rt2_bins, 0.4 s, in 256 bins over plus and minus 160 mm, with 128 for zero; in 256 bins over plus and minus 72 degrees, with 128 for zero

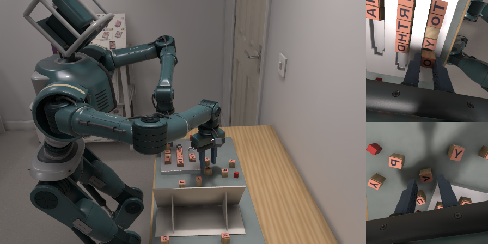R 489 -155 65, 0 0 -100, -89 -46 0, 35. L 345 -18 66, 1 0 -100, -100 2 -1, 21. Base. Camera 373 -1108 751, 3 88 -48, 100 -5 -3

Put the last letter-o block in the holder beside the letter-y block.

0 129 129 110 128 128 128 174 128 127 111 128 128 128 255 128 128 128
